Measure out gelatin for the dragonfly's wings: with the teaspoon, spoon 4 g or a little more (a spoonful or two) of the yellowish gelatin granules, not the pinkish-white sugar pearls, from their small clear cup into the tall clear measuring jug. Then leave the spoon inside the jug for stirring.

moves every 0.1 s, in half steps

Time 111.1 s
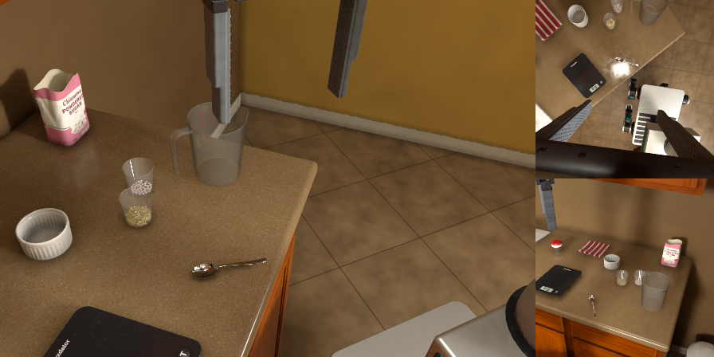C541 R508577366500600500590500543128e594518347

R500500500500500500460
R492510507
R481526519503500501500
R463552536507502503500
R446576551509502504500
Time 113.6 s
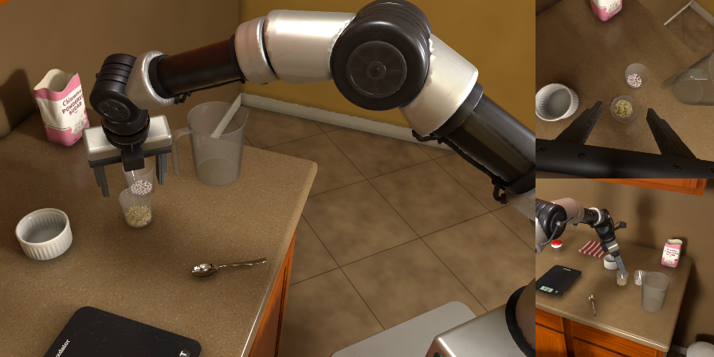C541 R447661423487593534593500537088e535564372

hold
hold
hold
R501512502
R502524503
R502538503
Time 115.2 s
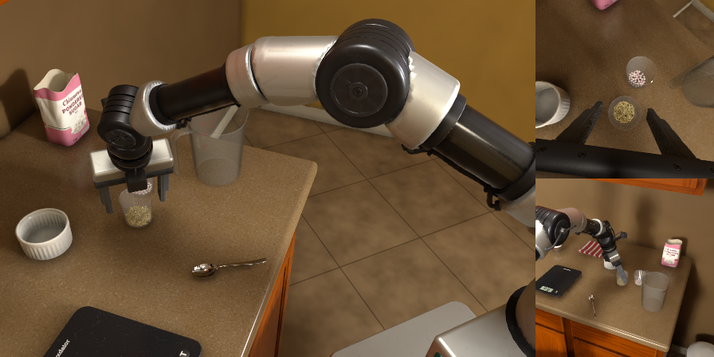C541 R446673424486593535593500537088e532571373

hold
hold
hold
R507494500500502500500
R517482501500506500500
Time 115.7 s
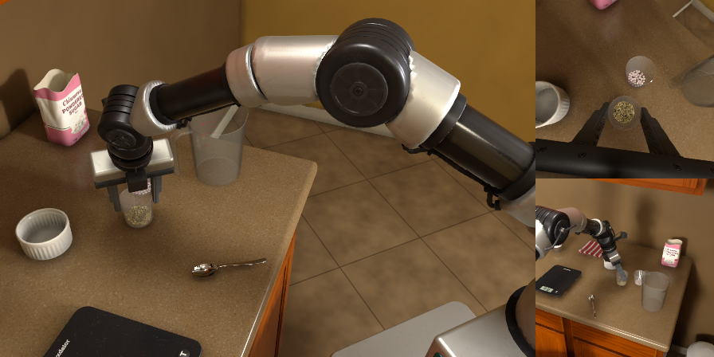C541 R447673424487593535593500536060e532570373

R540472501500512500500
R568468504500518500500
R592472506500524500500
R606480506500528500500
R611488506500530500500
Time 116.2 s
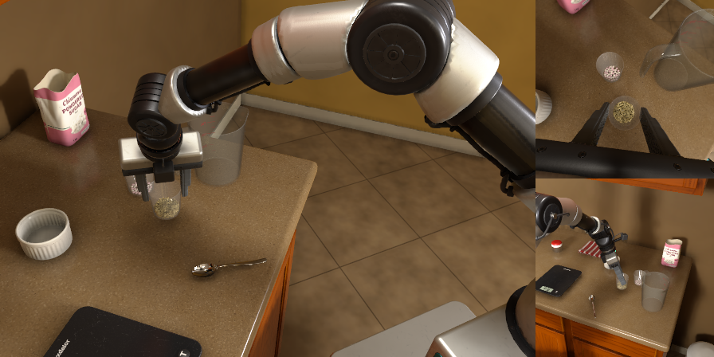C541 R463667425491593536598501522060e538558371

R612496505499530498500
R612502505501530497500e536452490
R611508506501530497500e533458489
R604516506502528499500
R592524506500524500500
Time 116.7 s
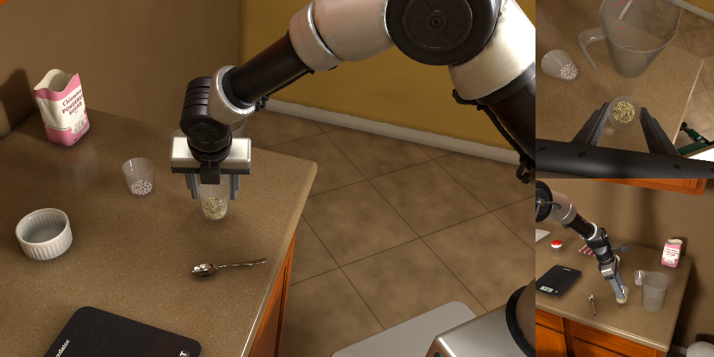C541 R486669426499593538600500501060e546547368

R569526503499518498500
R545526501499512498500
R522518501
hold
hold
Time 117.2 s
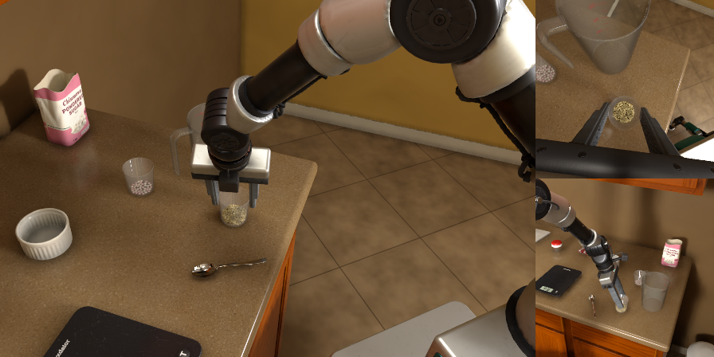C541 R494673427502593537600500494060e547546367

hold
R500500500
hold
R500500500500500500522
hold
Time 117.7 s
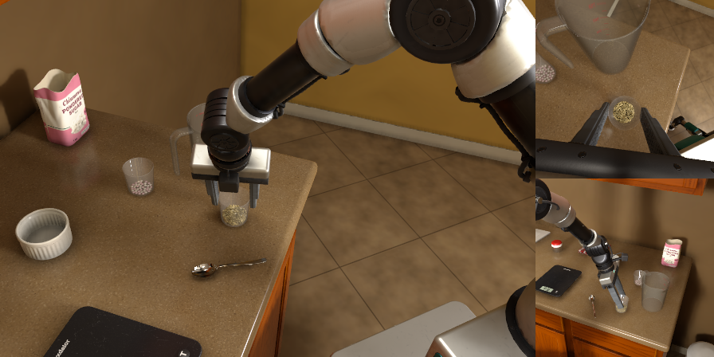C541 R494673427502593537600500494062e546546367

hold
hold
R500498500498500501500
R500486496488500500500
R501470490475500501500
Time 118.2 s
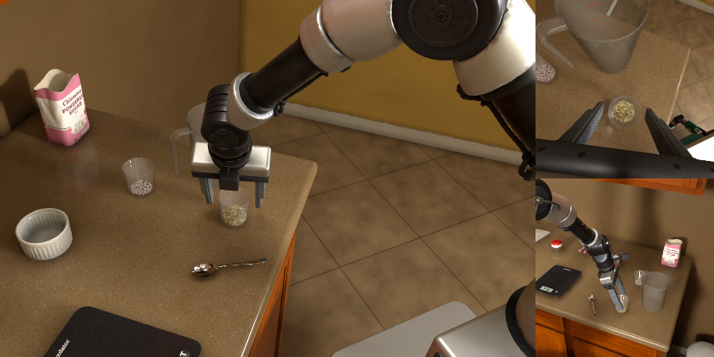C541 R493672426502594534600500494082e547546368

R501444486455502503500
R501428478445506505500
R504436465447526509500
R509456445457548510500
R514478431468564510500
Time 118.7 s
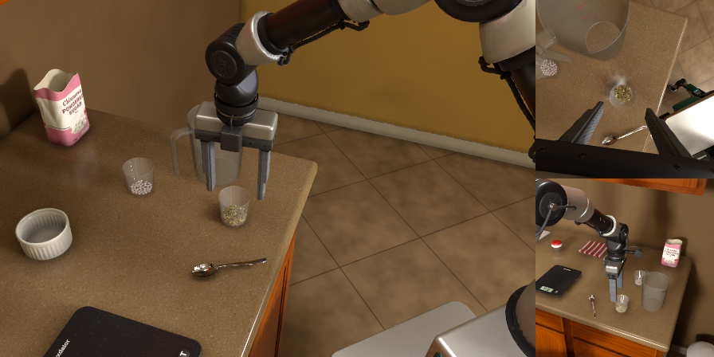C541 R495660419500600502597501476082e558543381

R519492426473572509500
R520500425476574510500
R520506428478574513500
R515514432479574515500
R514520438481574519500
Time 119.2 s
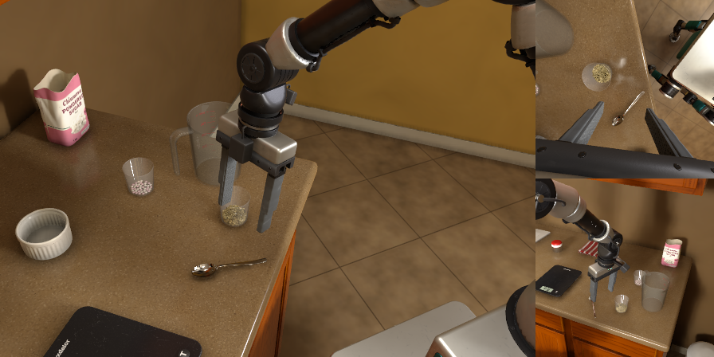C541 R499661404487598488571501430082e565536377

R510532447482574520500
R508538458485572521500
R504540472488562519500
R501536483492548514500
R500524493496530509500
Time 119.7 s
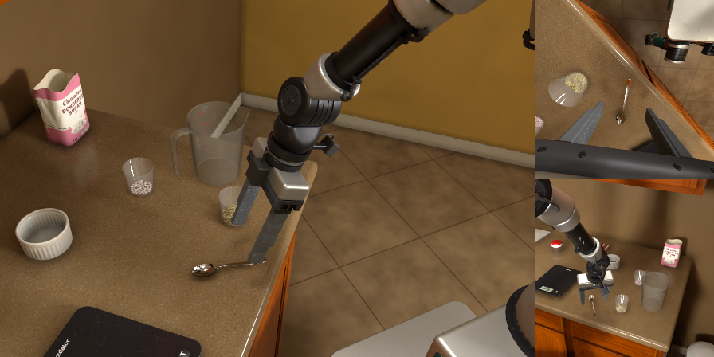C541 R500669397469594489533500405082e570533377

hold
hold
hold
hold
R496512498500500500460
R495526496500500500460
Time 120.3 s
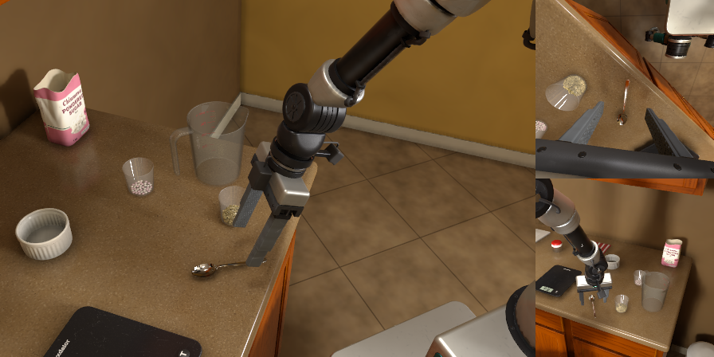C541 R500670397467594490529500404074e570534378

R492542495500500500460
R492550495500500500469
R493552497
R496546498
R499534498
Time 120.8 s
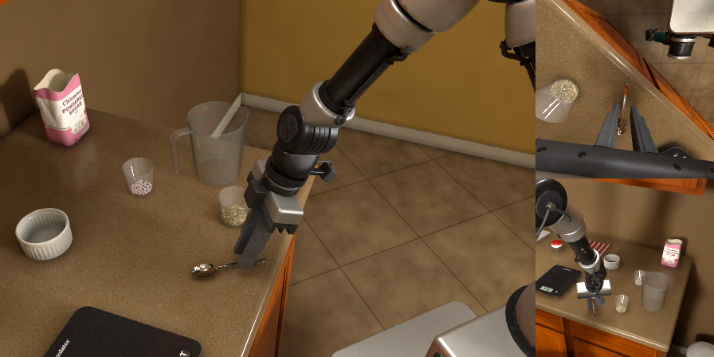C541 R498680396467594490529500404022e566539384

R499524498
hold
hold
hold
hold
R499500503500498500496
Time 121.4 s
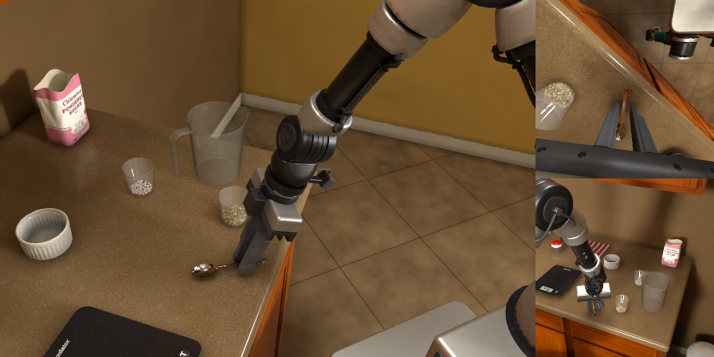C541 R498683396467594490529500404022e565541386

hold
R499500505
R499500503
hold
hold
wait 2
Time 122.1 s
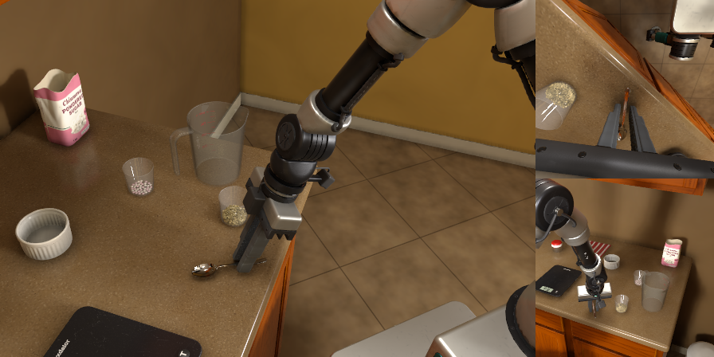C541 R498683396467594490530500404018e565541386

R500500500500500500482
hold
hold
hold
R499490503502498496500
R501472506504496491500
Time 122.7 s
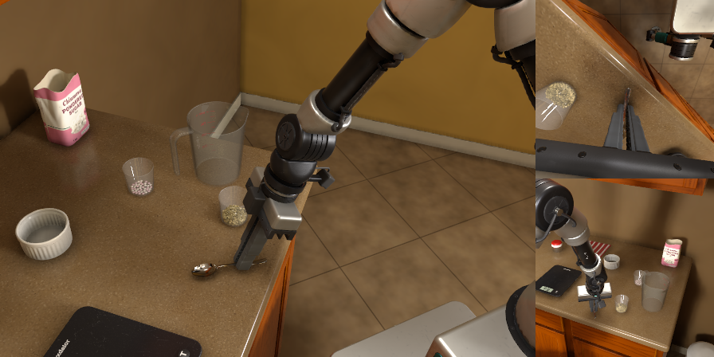C541 R498683396468594490530500405007e564541385

R501446513506492483500
R503420524510488473500e484468419
R505404539513484467500e482474420
R511398554516482460500e481484432
R515404568520480455500e471500452
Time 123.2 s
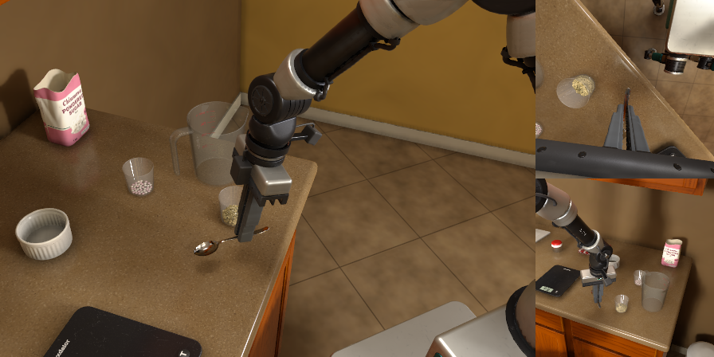C541 R499667402486599494539500408007e561536370

R515412580523478453500
R517426590525478452500
R519438598527476451500
R519452603529476450500
R518462604533474450500
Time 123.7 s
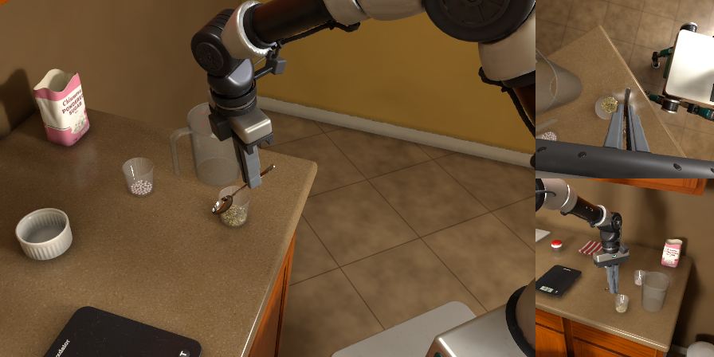C541 R502651421520597512553500415007e552541367

R512474593533476454500
R507482575530478461500
R504490549521484473500
R502496527
R502498511506496494500
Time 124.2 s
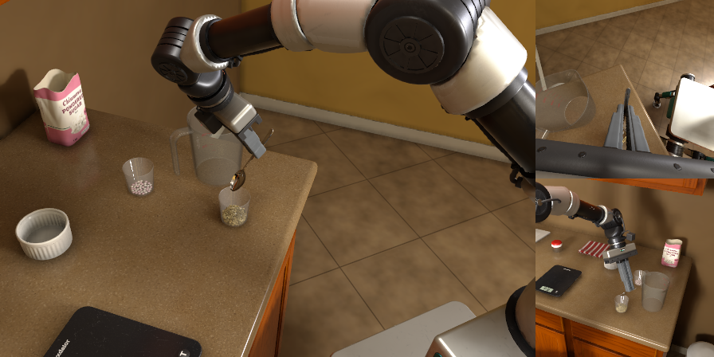C541 R504647435540585533565500424007e541551365

hold
hold
hold
R496504498504500495500
R494510494509500488500
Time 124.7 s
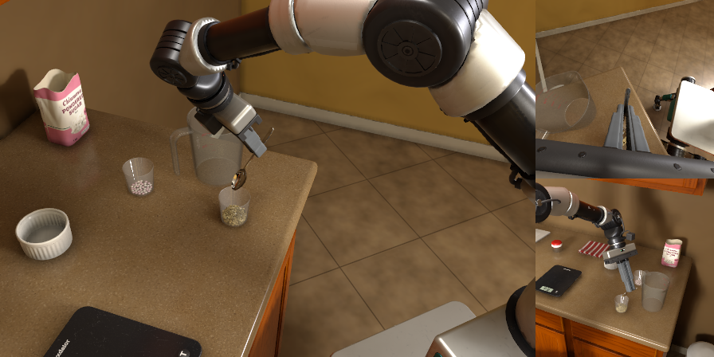C541 R504648435541584535565500424007e541552365

R488516491517500478500
R484518489525500471500
R481522488529500466500
R480524486531500465500
R483530487530500464500
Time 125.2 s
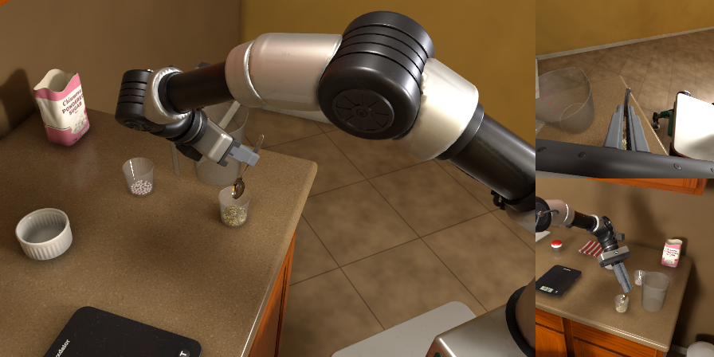C541 R501652433556568547565499424007e530566359

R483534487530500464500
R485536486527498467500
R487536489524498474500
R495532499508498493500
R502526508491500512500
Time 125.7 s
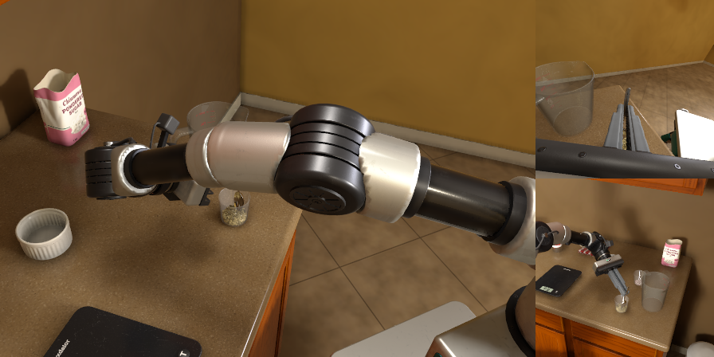C541 R498659431568546558565500424007e521588355

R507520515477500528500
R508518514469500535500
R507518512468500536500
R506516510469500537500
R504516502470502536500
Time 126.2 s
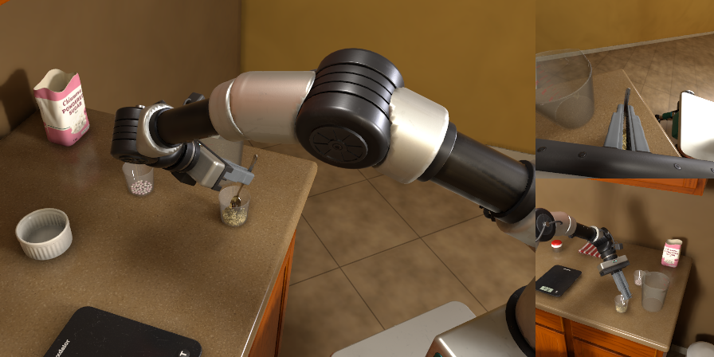C541 R499663433557567548565499424007e527572361

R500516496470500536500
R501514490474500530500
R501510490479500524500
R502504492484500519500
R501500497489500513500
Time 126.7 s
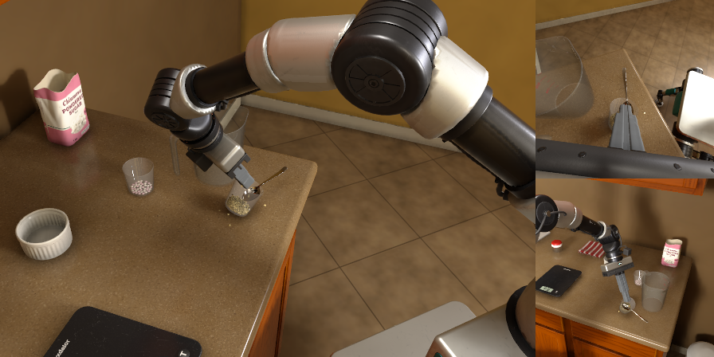C541 R500666432540586533565499424000e535560367

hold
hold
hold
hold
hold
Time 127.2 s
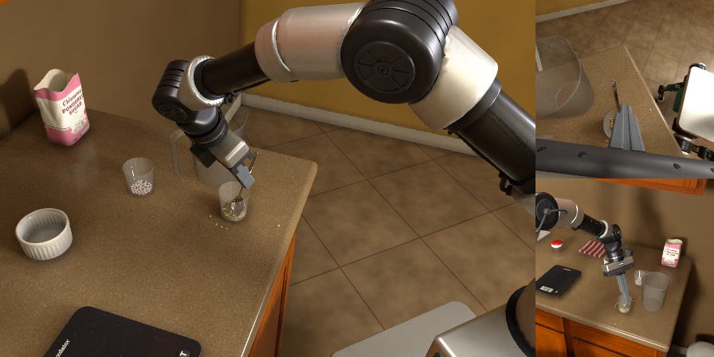C541 R500665432536588530565500424000e537558368

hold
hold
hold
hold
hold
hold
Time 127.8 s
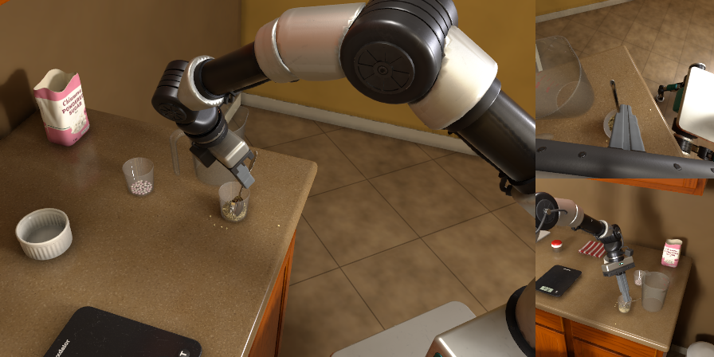C541 R500665432536588530565500424000e537558368

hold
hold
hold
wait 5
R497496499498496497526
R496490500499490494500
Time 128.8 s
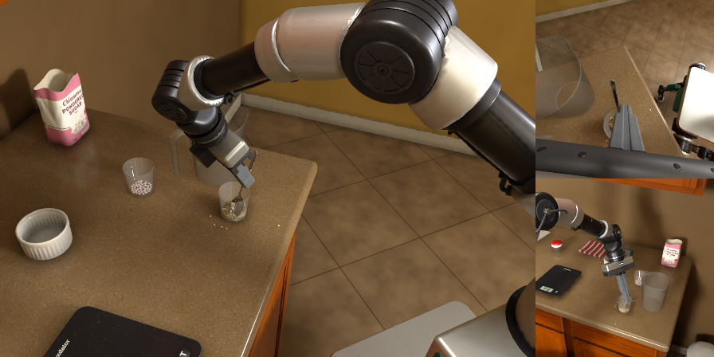C541 R500665432536588530566499424000e537558368

R494484506496482489500
R494482513493476485500
R496486524492472484500
R499496529494474483500
R505506527496478486500
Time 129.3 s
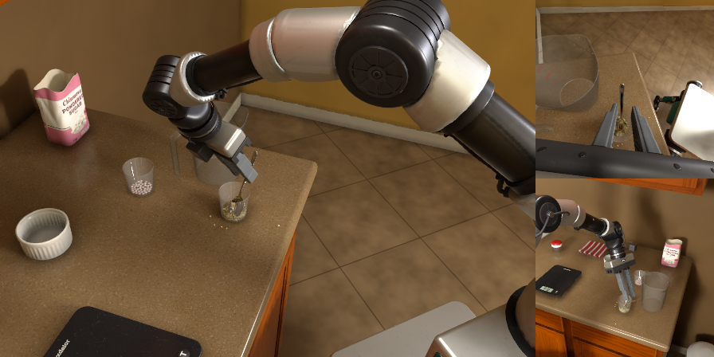C541 R499662435540586533576489436026e536561369

R508516525497486490500
R510518520497492495500
R508516514
R506512506
hold
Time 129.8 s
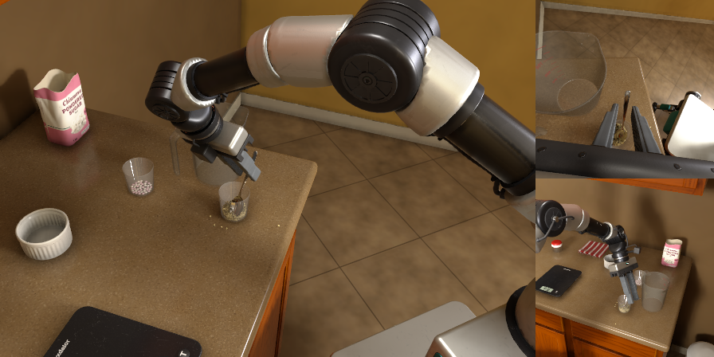C541 R500665439541584534580484442026e535564372

R501502502
hold
hold
hold
hold
hold
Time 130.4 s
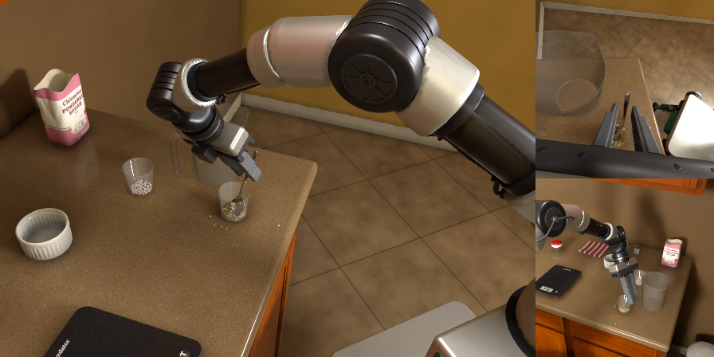C541 R500666439541584534580485442026e535564372

hold
R500500500500500500474
hold
hold
hold
